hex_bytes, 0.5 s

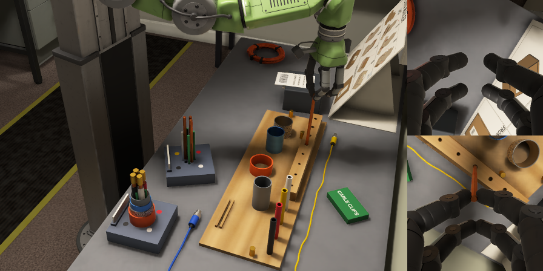R 287 630 996, 1 100 0, -29 0 96, 2, tips 18 -10 146, 18 8 147, -18 6 145, -18 -5 145. L 410 668 1502, 0 100 -1, 100 0 3, 15, tips 18 16 147, 18 -15 147, -18 -15 147, -18 15 147. Base. Camera 1626, 0 61 79, 100 0 0

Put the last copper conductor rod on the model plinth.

B077976D68068026ACFFF800800800800800800800800800800800800800800800800800800E11800800800800800800800800800800800800800800800
